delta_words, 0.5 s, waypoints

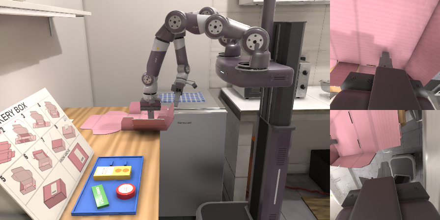R 56 454 1439, -24 84 -48, 3 50 86, 0. L -73 461 1164, 0 100 0, 100 0 -5, 0. Base. Camera 1378, 0 32 95, 100 1 0

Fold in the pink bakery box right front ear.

R right 0 open 1 L down 2 tipaway 0 open 15 B500500500
